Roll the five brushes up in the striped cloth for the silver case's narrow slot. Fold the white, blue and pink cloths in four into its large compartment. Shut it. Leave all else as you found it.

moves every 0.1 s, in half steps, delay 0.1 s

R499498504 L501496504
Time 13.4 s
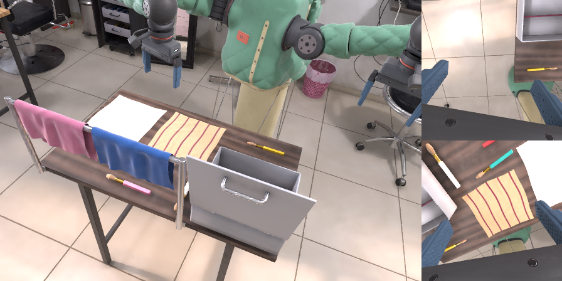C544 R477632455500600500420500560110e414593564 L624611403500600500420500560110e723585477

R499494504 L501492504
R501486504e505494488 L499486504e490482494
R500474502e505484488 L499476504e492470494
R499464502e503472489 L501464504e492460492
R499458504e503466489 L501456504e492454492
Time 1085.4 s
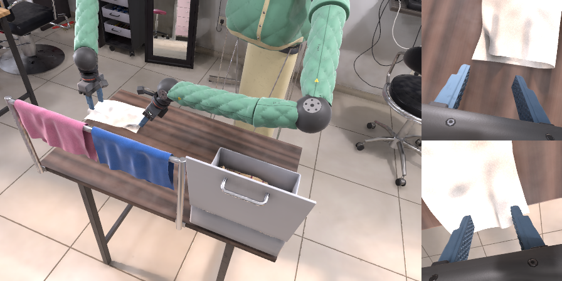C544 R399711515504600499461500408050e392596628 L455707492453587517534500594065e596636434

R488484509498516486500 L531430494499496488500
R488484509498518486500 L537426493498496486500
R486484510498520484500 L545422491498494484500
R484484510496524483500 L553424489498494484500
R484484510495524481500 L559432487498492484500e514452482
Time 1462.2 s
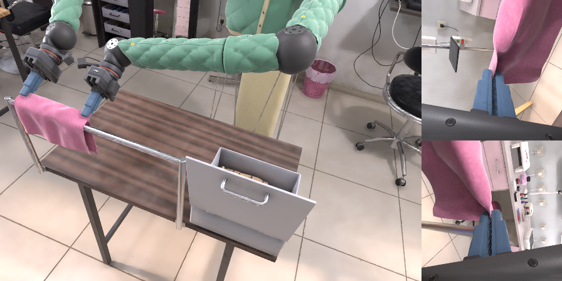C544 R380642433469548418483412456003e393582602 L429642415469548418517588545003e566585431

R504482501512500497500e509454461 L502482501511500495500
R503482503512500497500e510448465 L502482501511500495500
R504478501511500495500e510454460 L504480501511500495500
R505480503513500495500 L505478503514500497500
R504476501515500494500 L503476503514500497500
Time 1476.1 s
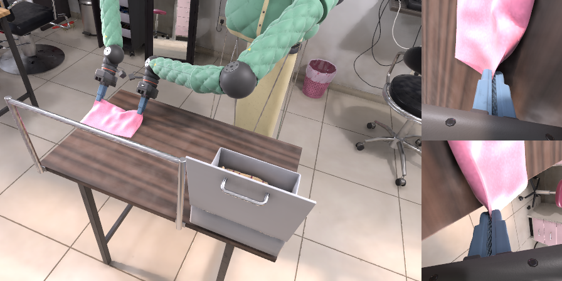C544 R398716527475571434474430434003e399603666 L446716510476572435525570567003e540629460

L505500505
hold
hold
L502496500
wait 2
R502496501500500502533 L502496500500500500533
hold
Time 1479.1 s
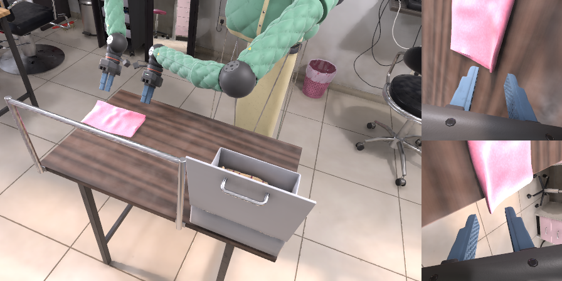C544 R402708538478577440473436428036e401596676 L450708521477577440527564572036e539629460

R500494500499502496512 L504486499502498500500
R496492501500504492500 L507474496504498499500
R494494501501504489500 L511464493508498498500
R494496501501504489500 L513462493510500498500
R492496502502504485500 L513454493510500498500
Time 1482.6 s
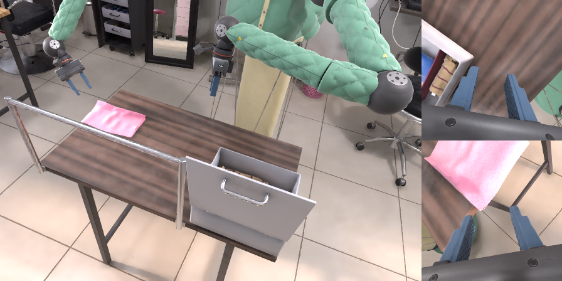C544 R382709534557572460420536451048e394595651 L519656475487596477501524597036e634605422

L506498499
hold
hold
hold
L502498501
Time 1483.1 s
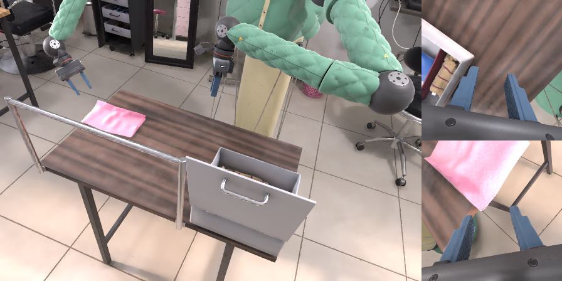C544 R382709534557572460420535451048e394595651 L520656474487596477501524597036e634605422

R500498498503502495500 L519496493502498501500
R497500495508506483500e497532466 L548490479505494503500
R496502491511508477500e501550463 L570486468507492502500
R496504491512508474500e501554456 L575484464507490502500
R495504489511508472500e505554455 L575484464507490502500
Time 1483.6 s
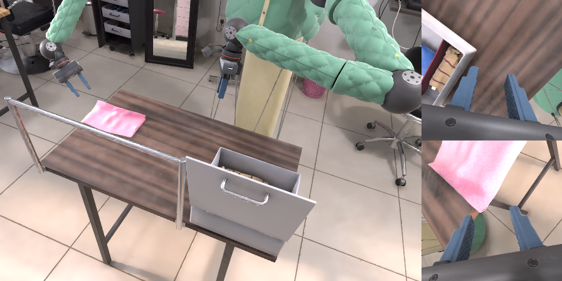C544 R381710533562568461423545456048e394600648 L528655471487597479497521598036e646604423

R493506489511510472500e505556453 L574488467505490503500
R495506489514510474500e508556457 L574486467505490503500
R497504488512508474500e507556453 L575488469505488503500
R499504488512508474500e508556452 L574488467505488503500
R501504487512506474500e512560451 L576488466507490502500
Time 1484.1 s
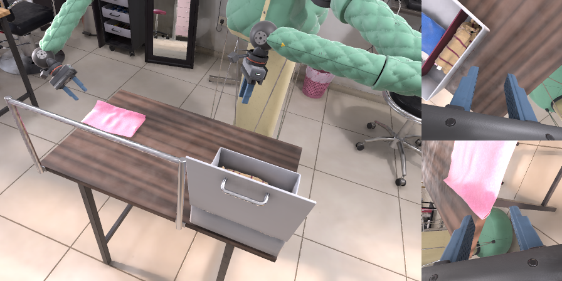C544 R379711530574556463434568468048e395612641 L547652462486597482487516598036e674598430

R503506487511504472500e515562447 L576486466507490502500
R503508489513504472500e517562444 L576490468505488503500
R505508486514504474500e519564444 L574492467505488503500
R505506486512504474500e524560448 L571490470505490503500
R507508488510504475500e523562445 L571490470505490503500
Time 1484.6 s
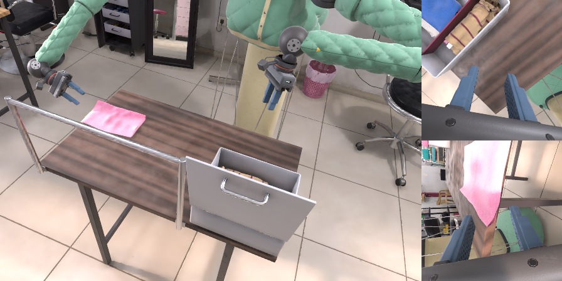C544 R379714526585540465452585481048e399625632 L566649453485598486477510597036e700591443

R507510488511502477500e525560444 L567492472505490503500
R507508488509502479500e525558446 L564494475504492501500
R507510488509504479500e528556447 L560494476504492501500
R506508490508504482500e526548448 L553494480504492501500
R508508490508502482500e525544446 L551496481503492503500
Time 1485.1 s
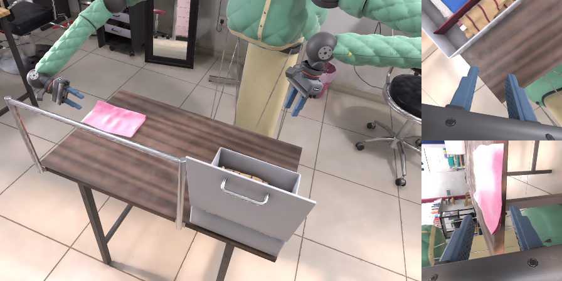C544 R380717523591525466470595491048e404639623 L583648446484598489469505595036e718584458

R506506492508502483500e524538448 L547496484502494501500
R506504492506502484500e524534448 L546496484502494501500
R506504492505502486500e523530451 L540496486502494501500
R507506494505502488500e520530456 L534498489502494501500
R505504495505500488500e523528453 L531496490502496501500
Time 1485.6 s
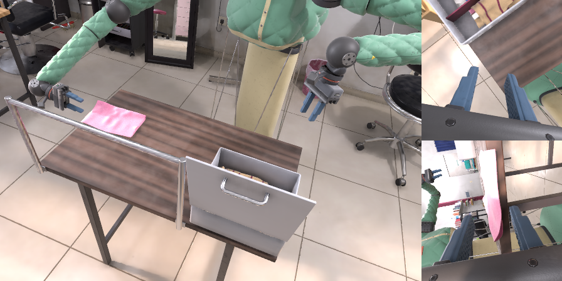C544 R382719520593514465485599497048e410647615 L595647441483598491463502593036e729579469

R503502497504500491500 L527496491
R505502497504500493500 L523496494502498500500
R504502499502502493500 L519498495502496500500
R504500499 L514498497
R502498500501500498500
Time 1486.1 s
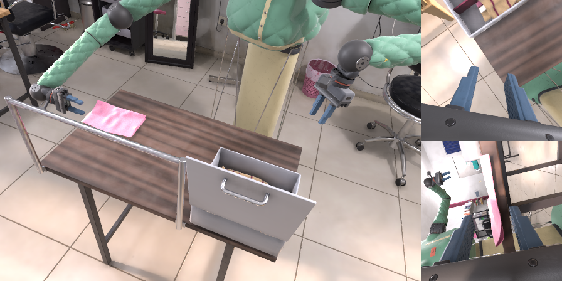C544 R382721518593507465493600502048e413651610 L602647438482598492460500592036e733577475

hold
R502498501500500500500
hold
hold
hold
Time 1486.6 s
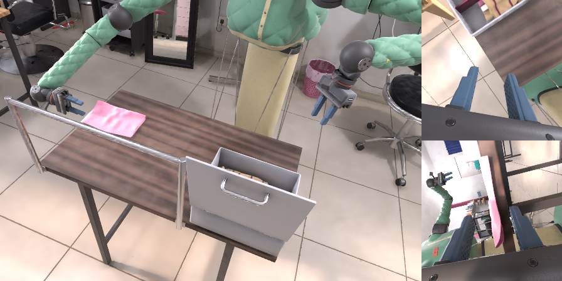C544 R383721518593507465494600502048e413651609 L603647438482598492460500591036e734576476

hold
L497496505
hold
L499496504
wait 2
R510496499
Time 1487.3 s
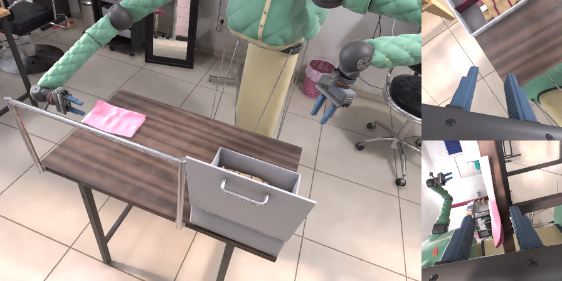C544 R382721518593507465494600502048e413651609 L602647438482598492460500591036e733577476

R518496497e512516497
R525496494e515522502
R529498493
R531498490
R529496491
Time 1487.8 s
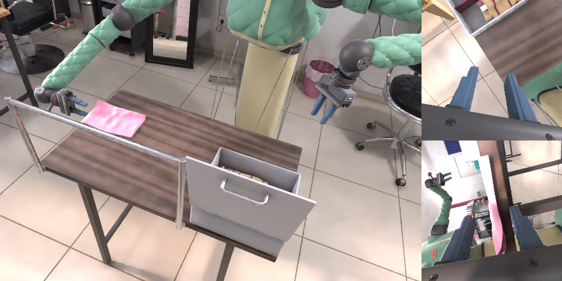C544 R387721516593507465494600502048e414654613 L603647438482598492460500591036e733576476

R527496493
R524496496
R516496496
R512498497
hold
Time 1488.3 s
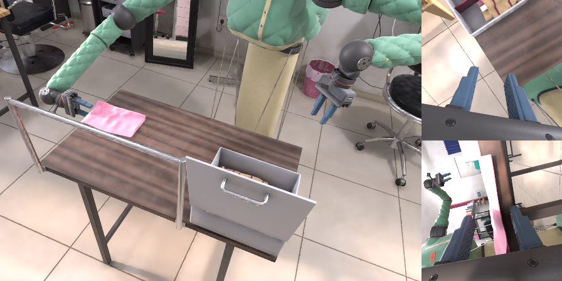C544 R394721514593507465494600502048e414655618 L603647438482598492460500591036e733576476

hold
R500496502
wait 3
R499498504
hold
hold
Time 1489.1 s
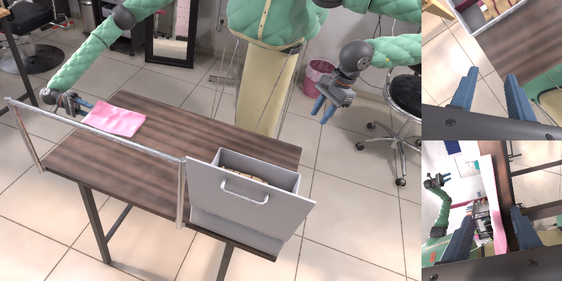C544 R394721514593507465494600502048e414655618 L603647438482598492460500591036e733576476

hold
R500498502500500500497
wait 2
R500496502500500500497
hold
R500498502498500500497
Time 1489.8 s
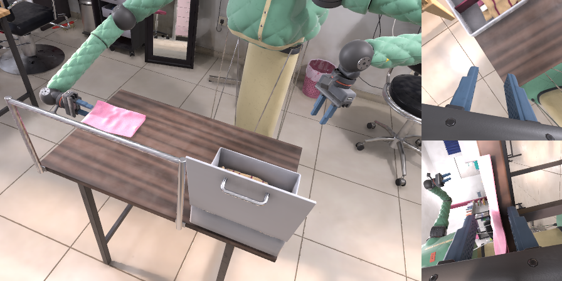C544 R394721514593507465494600502042e414655618 L603647438482598492460500591036e733576476

hold
R501498504500500500497
hold
R500496502500500500497
hold
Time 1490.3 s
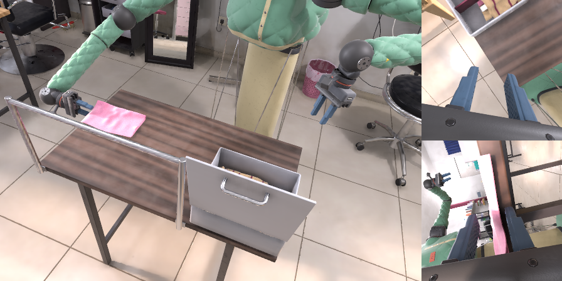C544 R394721514593507465494600502036e414655618 L603647438482598492460500591036e733576476

R500498502500500500497
hold
R500498502500500500497
hold
R500496502500500500497
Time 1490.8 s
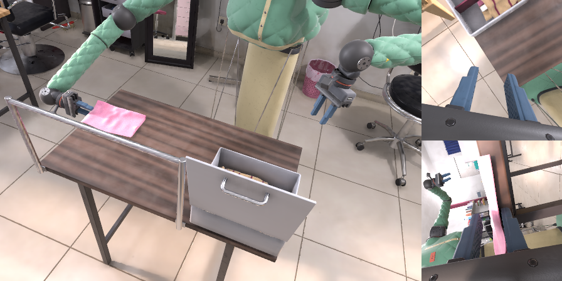C544 R394721514593507465494600502027e414655618 L603647438482598492460500591036e733576476

hold
R501496504500500500497
hold
R500498502498500500497
hold
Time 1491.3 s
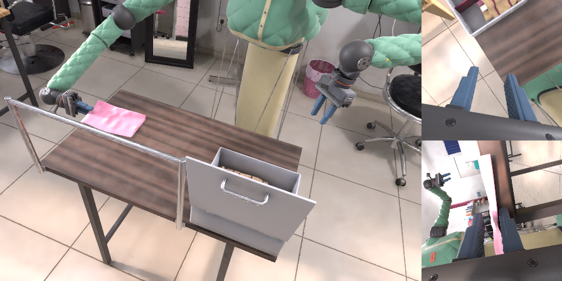C544 R394721514593507465494600503021e414655618 L603647438482598492460500591036e733576476

R500498502500500500497
hold
R500498502500500500497
hold
R500496502500500500497
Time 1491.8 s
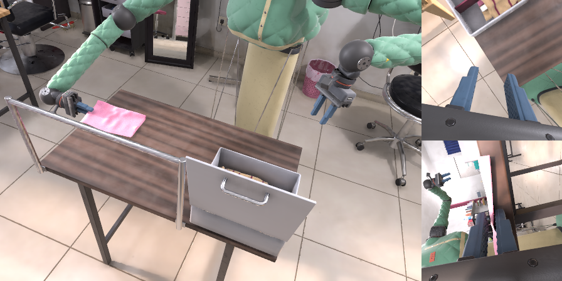C544 R394721514593507465494600502012e414655618 L603647438482598492460500591036e733576476

hold
R501498504500500500497
R501498504
hold
hold
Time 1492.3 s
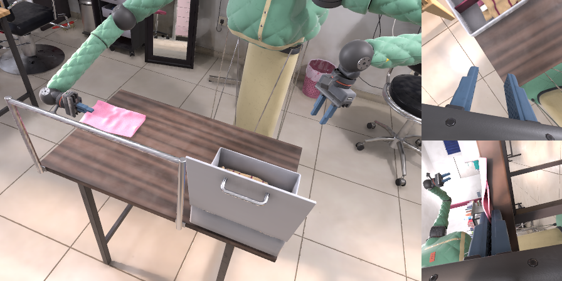C544 R394721514593507465494600502003e414655618 L603647438482598492460500591036e733576476

hold
R500496502501500504500
R499496502502500508500
R497494503503500512500
R495492505506500515500
R493488506506502517500
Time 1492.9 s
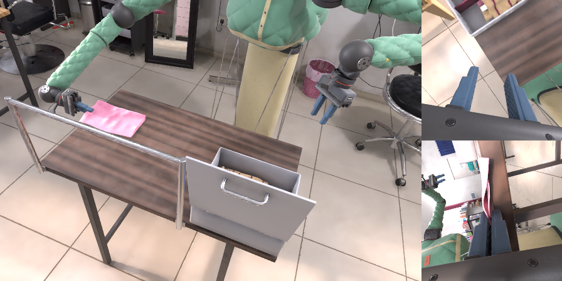C544 R394720514593513465487599504003e413654620 L602647438482598492460500591036e733576476

R493488506507500519500
R489486507508500523500e481468513
R489482505508500523500e479464514
R487480507508500523500
R487480507507500521500
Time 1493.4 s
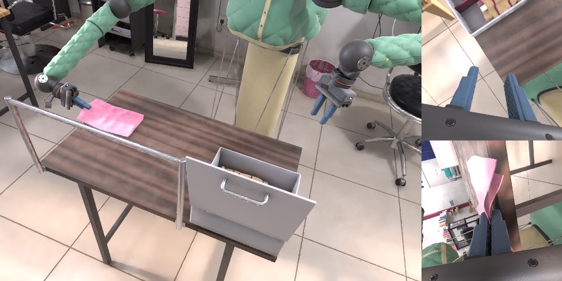C544 R391717515588533467469595511003e408646627 L602647438482598492459500591036e733576476

R484474508509500520500
R484474510510500522500
R482468509508500523500
R480466511508500523500
R480464509507500521500
